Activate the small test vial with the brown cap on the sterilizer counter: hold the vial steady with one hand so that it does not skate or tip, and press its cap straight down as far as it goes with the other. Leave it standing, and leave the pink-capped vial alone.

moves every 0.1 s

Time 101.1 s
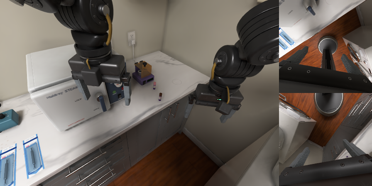C543 R554591315500600500402500518110e610512293 L475565311500600500599500483110e413479297

R500500500500500500460 L500500500500500500460
R500501504499502502460e500495497 L504501505500498500460
R500504510497506504460e499488493 L509504512501495499460
R500506518495510507460e499488493 L516507521501491498460
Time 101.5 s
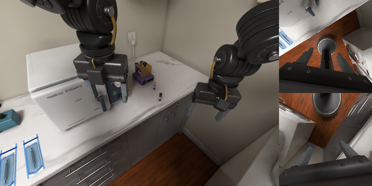C543 R554592318497600497403497523080e610510292 L477566314501600501599499487072e414479299

R501508525494513509462e501499498 L522510529502488496460
R501509529493515510500e505511504 L525512533502486496460
R500511530493516511500 L526512534502485496460
R499511529493516511500 L526512534502485496464
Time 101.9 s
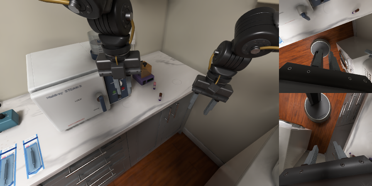C543 R554596329481598490411487543050e611512292 L487570327506600503600494507014e422483306

R499510528493516510500 L525513533503485496500
R498510528493516510500 L524514533503486496500
R497510529493516511500 L524514532503486496500
R497511529493516511500 L524515533502486496500
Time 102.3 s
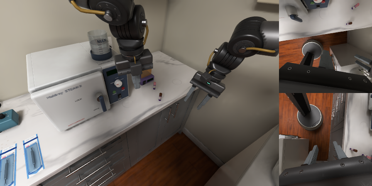C543 R553600340464592486425481563050e612522297 L497576340509599508596489526000e431489313

R497511529493515511500 L524516533502485496500
R496512529493516510500 L524517532503485496500
R496512529494516510500 L523517532503485496500
R495512528494516510500 L522517531503486496500
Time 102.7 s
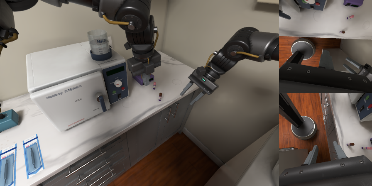C543 R552605352449585487444478580050e611532301 L506583354512598513588483545000e440496319

R495512528493515511500 L522518531502486496500
R494513529493515511500 L522519531502486496500
R494514529493516510500 L522521531503485496500
R493514528493516510500 L522522530503485496500
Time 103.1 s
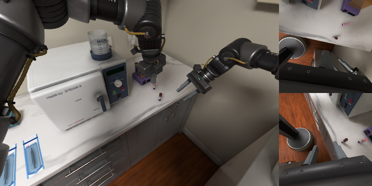C543 R549611364434575491466481592050e608543305 L515591366514597518576478561000e450505324

R493514528493516511500 L521522529503486496500
R493515527493516511500 L520523529503486496500
R492516527493516510500 L520524529503486496500
R491516527493516510500 L520526528502485496500
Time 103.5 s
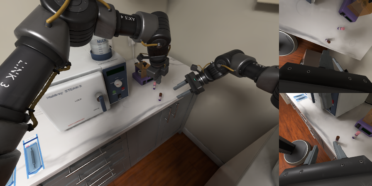C543 R546617375423564500489488599050e603554309 L523601378515596524561472574000e461516328

R490517527494516511500 L519526527502486496500
R490517524494515510500 L517526525503486496500
R490516521494514509500 L516525523503487496500
R491512517495512508500 L512521518502490497500
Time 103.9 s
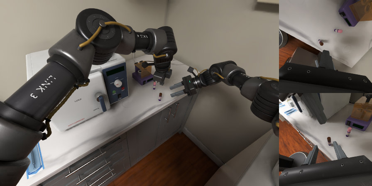C543 R542623384416553510510497599050e596566311 L530611388514595529545468583000e471529329

R493510513496509506500 L509516513502493498500
R496506508498506503500 L505510508501495499500
Le503510501
hold
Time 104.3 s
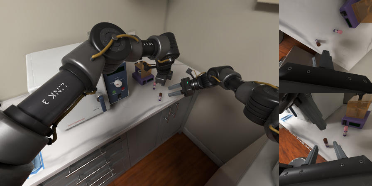C543 R541626387415550515517500598050e594570311 L532615391514594530540466585000e476535328

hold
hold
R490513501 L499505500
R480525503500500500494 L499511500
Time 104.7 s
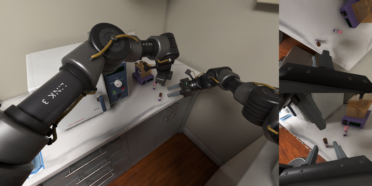C543 R539629387415550515517500599050e593571312 L531616391514594531540466585000e476536329

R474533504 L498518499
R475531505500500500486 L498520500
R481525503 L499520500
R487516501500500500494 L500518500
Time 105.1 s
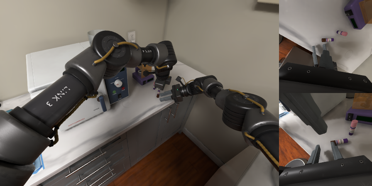C543 R530640389415550514517500599030e580579313 L531624390514594530540467585000e476540329

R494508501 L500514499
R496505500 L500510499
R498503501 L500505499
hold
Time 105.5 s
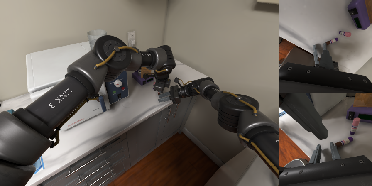C543 R528642389415550514517500599030e576581313 L531627390514594531540466585000e476543330

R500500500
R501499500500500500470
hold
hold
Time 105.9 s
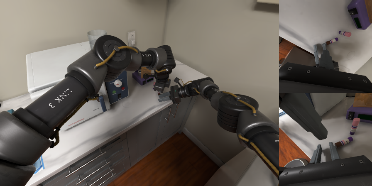C543 R529642389415550514517500599019e576581313 L531627390514594531540466585000e476543330

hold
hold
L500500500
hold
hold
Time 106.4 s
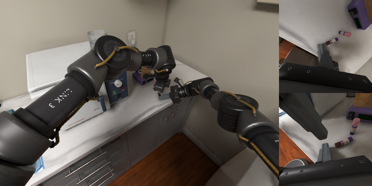C543 R529642389415550514517500599000e576581313 L531627390514594531540466585000e476543330

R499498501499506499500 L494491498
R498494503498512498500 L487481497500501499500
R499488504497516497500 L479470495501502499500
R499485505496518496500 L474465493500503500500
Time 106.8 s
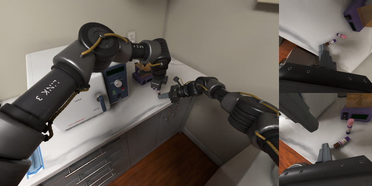C543 R528639390420553527533503594000e587581311 L525619389515594531541465584000e469536332

R500486506496519496500 L471462492500503500500
R500489508496520496532 L470463493499502500500
R500492508496520496500 L469465493499502500500
R499493508496520496500 L469467493499503500500
